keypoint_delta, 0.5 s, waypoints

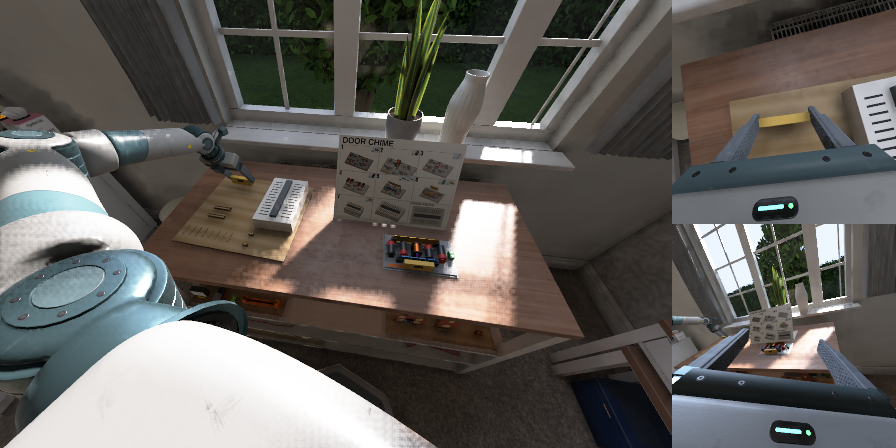R 499 337 -99, -17 7 98, 91 38 13, 128. L -394 586 751, 11 89 44, 97 0 -24, 89. Base. Head 30 50. Camera 651, 0 76 65, 100 0 0

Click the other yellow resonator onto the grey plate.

R500500500500500500500500500 L500481501491501501511501497 B500500500 E500500
